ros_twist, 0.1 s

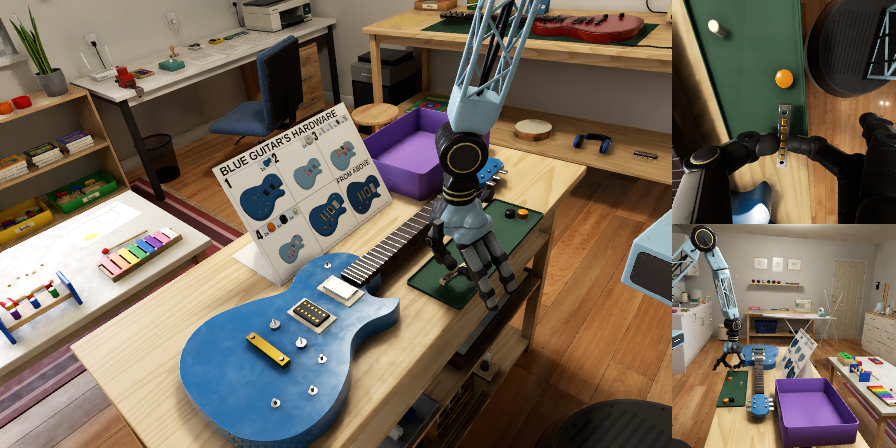R 457 249 52, -2 1 -100, -100 -2 2, 7, tips 0 -17 158, 30 104 172, 0 13 160, -30 107 170. Camera -12 812 698, 70 -43 -57, -59 -80 -12

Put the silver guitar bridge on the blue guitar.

twist: {linear: {x: 0.051, y: 0.190, z: 0.146}, angular: {x: -0.04, y: -0.02, z: -0.22}}
gripper: {position: 0.000}
thumb: {thumb_x: 0.000, thumb_y: 0.000, thumb_z: 0.000}
index: {index_x: 0.000, index_y: 0.000, index_z: 0.000}
middle: {middle_x: 0.000, middle_y: 0.000, middle_z: 0.000}
ring: {ring_x: 0.000, ring_y: 0.000, ring_z: 0.000}
